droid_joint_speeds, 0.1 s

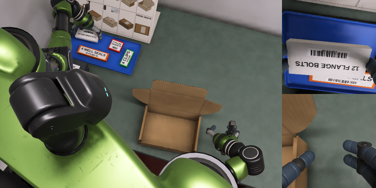R joints 28 -13 107 53 -106 33, 442 -240 1003, 56 25 -79, 41 -91 -1, 40, tips 0 -29 145, 12 28 147, -12 28 147. L joints 40 27 52 37 -94 67, 512 501 920, 0 0 -100, 35 -94 0, 105, tips 0 60 147, 12 -62 147, -12 -62 147. Torso joints 823. Base. Camera 6 -159 2218, 29 20 -94, 57 -82 0

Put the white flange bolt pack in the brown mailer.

[0.01, 0.00, 0.00, 0.00, 0.00, -0.01, 0.69, 0.000, 0.000, 0.000, 0.000, 0.000, 0.000, 0.000, 0.000, 0.000, -0.15, -0.85, 1.43, -0.01, -0.05, 0.47, 0.28, 0.000, 0.000, 0.000, 0.000, 0.000, 0.000, 0.000, 0.000, 0.000, 0.001, 0.000, 0.000, 0.00]
